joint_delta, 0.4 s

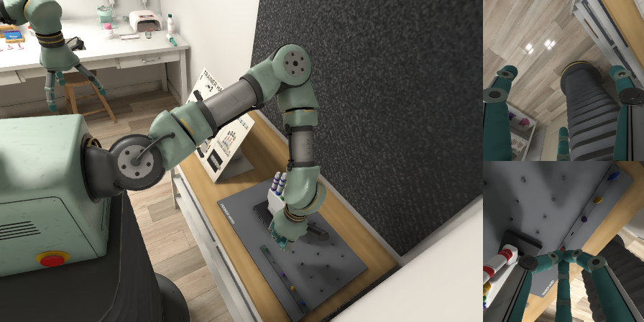R joints 132 58 94 125 81 53 -125, -24 -562 119, 1 0 -100, -28 96 0, 0, tips 0 -8 146, 6 4 146, -6 4 146. L joints 111 10 -96 87 -104 107 -49, 482 -13 336, 0 0 -100, 0 -100 0, 142, tips 0 82 147, 71 -41 147, -71 -41 147. Torso joints 400. Base. Camera -326 -276 820, 65 -26 -71, -27 -96 11

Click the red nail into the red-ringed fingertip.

R496362434454280590712500t500512493i487491490m514490490 L501500501501500500501500 B500500500
